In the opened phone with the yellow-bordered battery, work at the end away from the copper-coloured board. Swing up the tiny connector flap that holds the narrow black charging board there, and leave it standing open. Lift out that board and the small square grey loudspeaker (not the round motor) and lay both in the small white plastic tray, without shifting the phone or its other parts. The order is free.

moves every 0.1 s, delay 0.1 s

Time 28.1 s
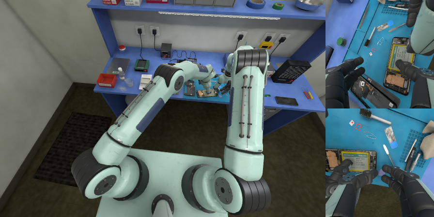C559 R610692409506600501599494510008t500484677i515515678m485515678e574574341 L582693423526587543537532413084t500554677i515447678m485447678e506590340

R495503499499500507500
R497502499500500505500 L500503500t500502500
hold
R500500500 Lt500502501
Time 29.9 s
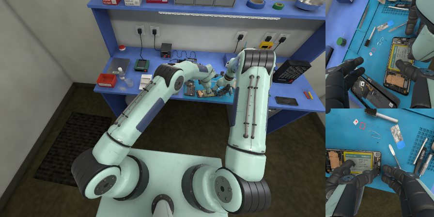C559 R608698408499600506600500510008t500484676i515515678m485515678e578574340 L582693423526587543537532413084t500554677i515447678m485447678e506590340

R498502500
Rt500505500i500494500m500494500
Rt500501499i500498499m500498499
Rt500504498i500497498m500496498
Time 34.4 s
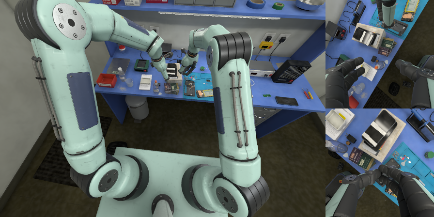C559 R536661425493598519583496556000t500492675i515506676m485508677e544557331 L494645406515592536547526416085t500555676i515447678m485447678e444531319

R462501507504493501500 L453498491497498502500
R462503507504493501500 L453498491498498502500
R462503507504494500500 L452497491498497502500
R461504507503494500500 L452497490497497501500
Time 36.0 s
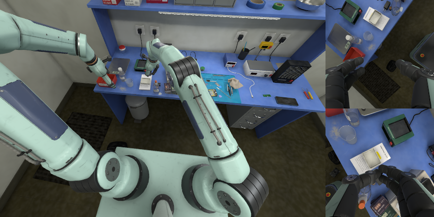C559 R476673436484594532560483579000t500492675i515506676m485508677e518579335 L417642390505596527557519420085t500555676i515447678m485447678e413526297

R476528506501498500500 L495500500
R481524504
R487516503501499500500
R493508502
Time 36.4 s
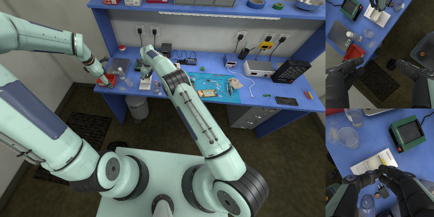C559 R466684438484593532557483580000t500492675i515506676m485508677e512597338 L414642389504596526557519420085t500555676i515447678m485447678e412526296

R498503501500500500500
hold
hold
R500499500
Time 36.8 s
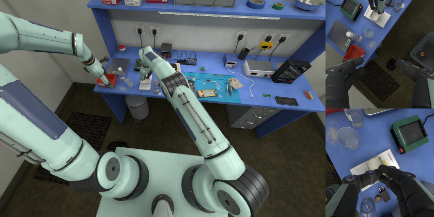C559 R465685439484594532557483580000t500492675i515506676m485508677e512599338 L414642389504596526557519420085t500555676i515447678m485447678e412526296

hold
hold
R496506502501499500500
R492512505502499500500
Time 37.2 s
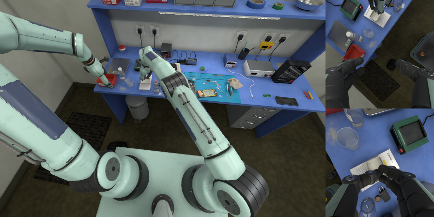C559 R465685439484593532557482580000t500492675i515506676m485508677e512599338 L414642389504596526557519420085t500555676i515447678m485447678e412526297

R492516505502499500500
R494514504502499500500
R497511502
R499508501
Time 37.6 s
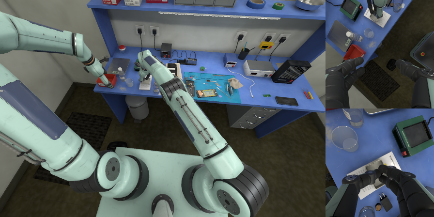C559 R462691440484593534556480580000t500492675i515506676m485508677e511608338 L414642389504596526557519420085t500555676i515447678m485447678e412526296

hold
hold
hold
hold
R500500500
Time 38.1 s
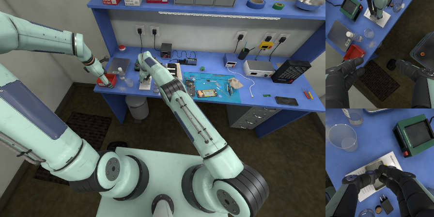C559 R462693441484593534556480580000t500492675i515506676m485508677e511610338 L414642389504596526557519420085t500555676i515447678m485447678e412526297

hold
R500501500
R500502500
hold
R500501500
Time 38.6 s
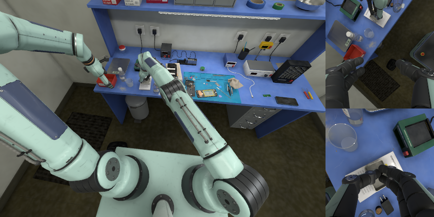C559 R462693441484593534556480580000t500492675i515506676m485508677e511610338 L414642389504596526557519420085t500555676i515447678m485447678e412526296

R500502500
hold
R501502500
hold
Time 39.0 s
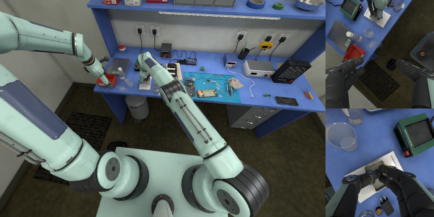C559 R462694441484593534556480580000t500492675i515506676m485508677e511611339 L414642389504596526557519420085t500555676i515447678m485447678e412526296

R500502500
hold
R500502500
R500502500
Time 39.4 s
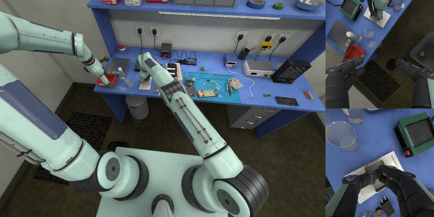C559 R462695441484593534556480580000t500492675i515506676m485508677e511612339 L414642389504596526557519420085t500555676i515447678m485447678e412526296

Rm500496498
R500500500
hold
hold
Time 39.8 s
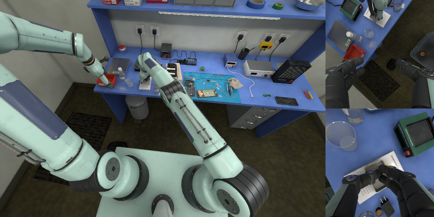C559 R462695441484593534556480580000t500492675i515506676m485507677e511612339 L414642389504596526557519420085t500555676i515447678m485447678e412526297

hold
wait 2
R501499499t500503499m500497499
R501498499501500501500t500501500i500499500m500499500
R500498500t500499500i500501500m500501500
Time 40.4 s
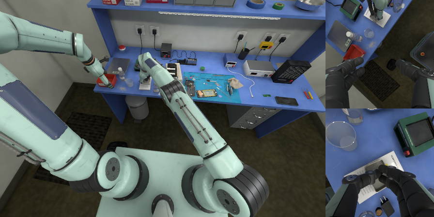C559 R462695441484592534556480580000t500492675i515506676m485507677e511611339 L414642389504596526557519420085t500555676i515447678m485447678e412526296

R499498500
R498499500i500501500
R497500499t500499500i500502500m500501500
R496500499t500498500m500502500
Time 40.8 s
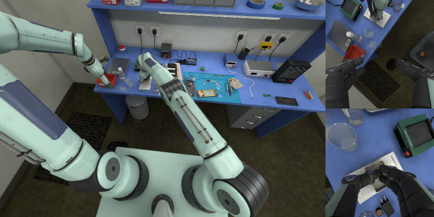C559 R461694440483592535556480580000t500490675i515507677m485509677e511609338 L414642389504596526557519420085t500555676i515447678m485447678e412526297

R495499499
R495498499
R495498499t500499500i500502500m500501500
R496497499t500498501i500503501m500501501
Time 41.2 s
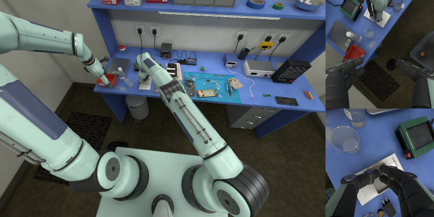C559 R459694440483592535556480580000t500489675i515508677m485511677e510611338 L414642389504596526557519420085t500555676i515447678m485447678e412526297

R497496499i500504501m500502501
R499492499t500498501
R502489500t500497500i500503501m500502500
R507484499t500497500i500503501m500503500
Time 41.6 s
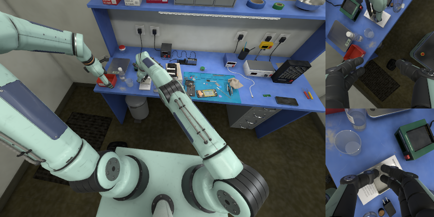C559 R459691440483592535556480580002t500487676i515512677m485512678e510610338 L414642389504596526557519420085t500555676i515447678m485447678e412526296

R513481497t500497500
R518481495i500502500
R519484494
R515490495
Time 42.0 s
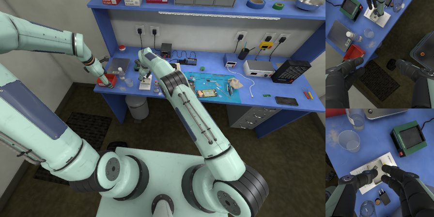C559 R464684439483592535556480580008t500484676i515514678m485515678e511597337 L414642389504596526557519420085t500555676i515447678m485447678e412526297

R510495497
hold
hold
hold
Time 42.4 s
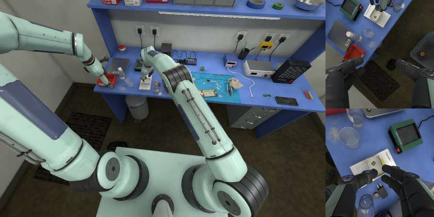C559 R468682438483592535556480580009t500483676i515515678m485515678e513589336 L414642389504596526557519420085t500555676i515447678m485447678e412526297

R510489498499501500500
R520477496498503500500
R530466495497505501500
R536466493496506501500
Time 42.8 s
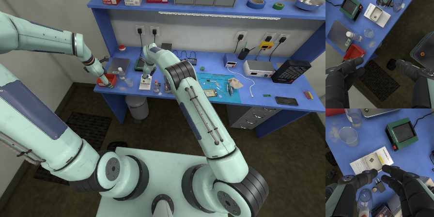C559 R475674436484593534559482579009t500483676i515515678m485515678e517580335 L414642389504596526557519420085t500555676i515447678m485447678e412526297

R542473493496507501500
R545483492496507500500 L502500500
R548490491495508500500 L513500503
R550491491495509500500 L527500506501501499500
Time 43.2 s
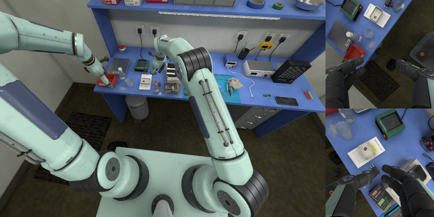C559 R494666433486594530567487573009t500483676i515515678m485515678e527567333 L416642390504596526557519420085t500555676i515447678m485447678e412526297

R553493491494510500500 L541500509502502499500
R554494491494510500500 L549500510502503499500
R554495491494509500500 L553500511502503499500
R555496490495509500500 L552501511502503499500
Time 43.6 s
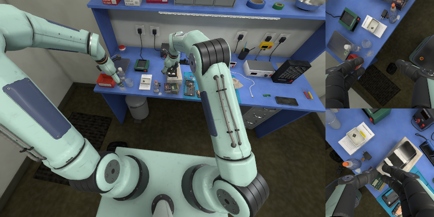C559 R513663430489596525576492565009t500483676i515515678m485515678e534561332 L432642393506596528555520419085t500555676i515447678m485447678e416526300

R555497490495510500500 L552501511502503499500
R555498490495510500500 L552501511503503498500
R554500491495509499500 L552501511503502498500
R553502490495509499500 L551501511502502498500
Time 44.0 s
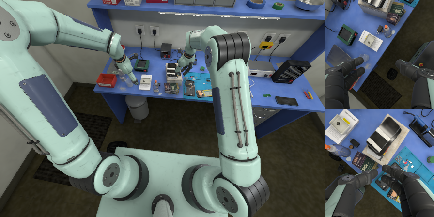C559 R539662425492598519585496553009t500483676i515515678m485515678e547556331 L457643399509595531552522417085t500555676i515447678m485447678e425527308

R553504490495510499500 L551501511502503499500
R555506490495510499500 L550502510503503499500
R555509490495509499500 L550502509503503498500
R555512489496509499500 L550502509502503498500
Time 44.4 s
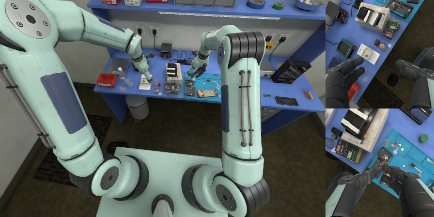C559 R562665421495599513592499540009t500483676i515515678m485515678e556556332 L478644403512593534549524416085t500555676i515447678m485447678e436529314

R554515490496510499500 L549503510502503498500
R553517490496510499500 L549503510503503498500
R551518491495509499500 L549503510
R549519492496509499500 L549502509502502499500
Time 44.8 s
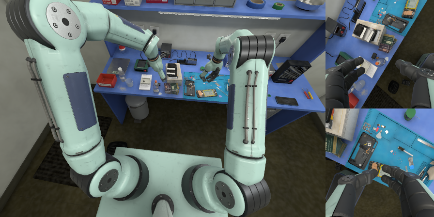C559 R584672417498600508596500527009t500483676i515515678m485515678e566561335 L499645408515592536546525415085t500555676i515447678m485447678e448532321

R545521493496509499500 L548503509503503499500
R541524494496509499500 L548503509503503498500
R537530496496508499500 L548504509502503498500e526514513
R533536497497507499500 L549506510502502498500e528516513
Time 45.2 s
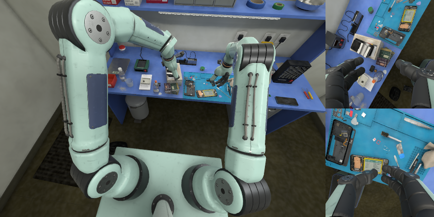C559 R600680414499600503599500516009t500483676i515515678m485515678e572568338 L517646411518591538544527414085t500555676i515447678m485447678e457536324

R524534498498505500500 L551510510502502498500e533518512
R516525499499503500500 L552513509503502499500e536521511
R507513500 L553516508503502499500e537524511
R502505500 L552520508503502499500e538527510
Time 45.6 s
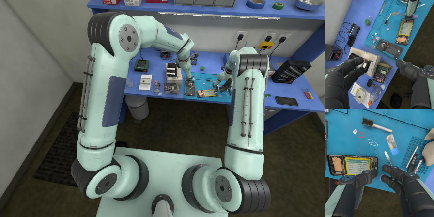C559 R610693413500600499600500510009t500483676i515515678m485515678e578579342 L539651416520590539541529414085t500555676i515447678m485447678e471544330

L552523508502502498500e538530510
L550525508502502498500
L546528508503503498500
L542530508
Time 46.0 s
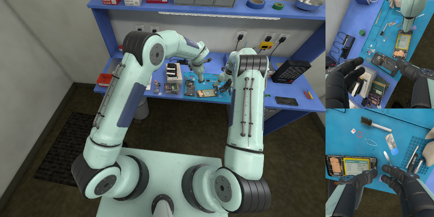C559 R610694413500600500600500510009t500483676i515515678m485515678e578580343 L560661419522589541539530413085t500555676i515447678m485447678e487557334

L537531507502502499500
L532533506502502498500
L525538506502502498500
L520540505502501499500
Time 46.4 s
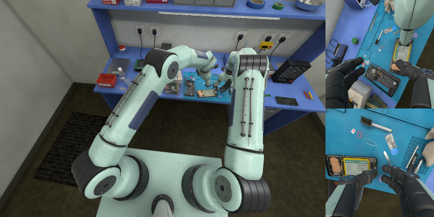C559 R610693413500600500600500510009t500483676i515515678m485515678e578580343 L577676422525587542537531413085t500555676i515447678m485447678e501577338

L513536504
L508527502
L502514501
L500505500
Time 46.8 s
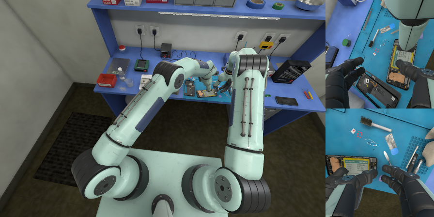C559 R610693413500600500600500510009t500483676i515515678m485515678e578580343 L581688423525587543537532413085t500555676i515447678m485447678e506587339

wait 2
L499500500
L499503501
L499508501
L499510501
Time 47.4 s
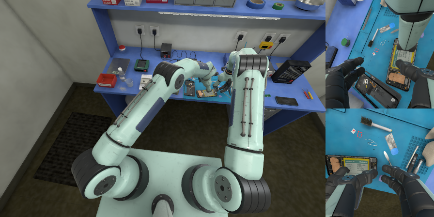C559 R610693413500600500600500510009t500483676i515515678m485515678e578580343 L581689423526587543537532413085t500555676i515447678m485447678e506588339

L499509500
L500505500
L500503500
hold
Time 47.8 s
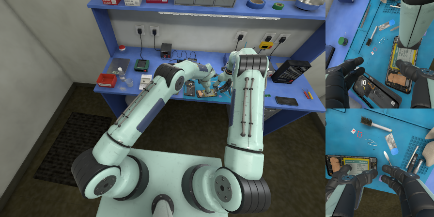C559 R610693413500600500600500510009t500483676i515515678m485515678e578580343 L580692423526587543537532413085t500555676i515447678m485447678e506590339

hold
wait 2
L500501500
L500502500
L500503500
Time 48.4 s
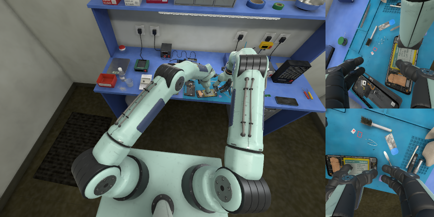C559 R610693413500600500600500510009t500483676i515515678m485515678e578580343 L580693424526587543537532413085t500555676i515447678m485447678e506590339

L500503500
hold
L499503499
hold
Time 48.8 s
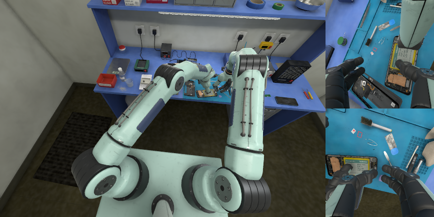C559 R610693413500600500600500510009t500483676i515515678m485515678e578580343 L581693424526587543537532413084t500554676i515447678m485447678e506590340

L499504500
hold
Lt500502501
hold
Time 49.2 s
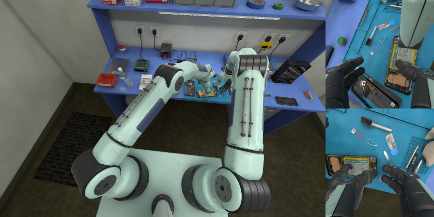C559 R610693414500600500600500510009t500483676i515515678m485515678e578580343 L581693424526587543537532413083t500553676i515447678m485447678e506591340

hold
hold
Lt500503500
hold
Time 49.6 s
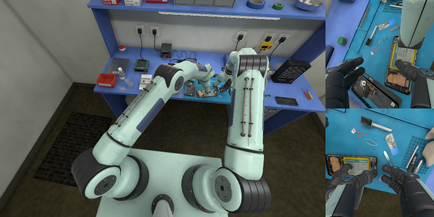C559 R610693414500600500600500510009t500483676i515515678m485515678e578580343 L580693424526587543537532413083t500553677i515447678m485447678e506591340

Lt500504500
hold
hold
L500504499
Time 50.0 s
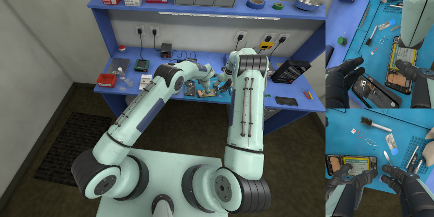C559 R610693414500600500600500510009t500483676i515515678m485515678e578580343 L580693424526587543537532413084t500554677i515447678m485447678e506591340

hold
hold
Lt500504500
hold
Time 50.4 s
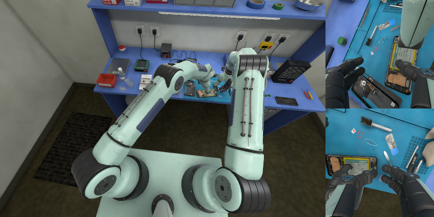C559 R610693414500600500600500510009t500483676i515515678m485515678e578580343 L581693424526587543537532413084t500554677i515447678m485447678e506590340

hold
hold
hold
hold
